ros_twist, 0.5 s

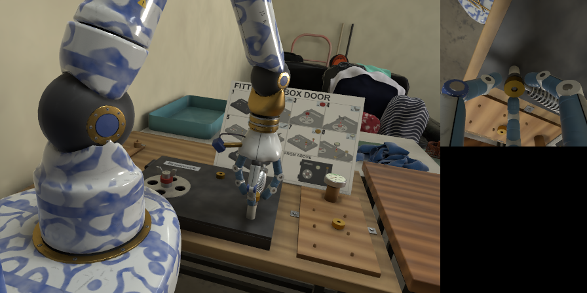R 335 -194 84, 1 0 -100, 100 0 1, 36, tips 0 -27 147, 22 13 146, -23 13 147. Camera -272 -256 414, 91 22 -35, 27 -96 9

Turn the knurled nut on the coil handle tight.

twist: {linear: {x: 0.000, y: 0.000, z: -0.001}, angular: {x: 0.00, y: 0.00, z: 0.23}}
gripper: {position: 0.029}
thumb: {thumb_x: 0.000, thumb_y: 0.009, thumb_z: 0.001}
index: {index_x: -0.005, index_y: -0.004, index_z: 0.000}
middle: {middle_x: 0.012, middle_y: -0.006, middle_z: 0.000}
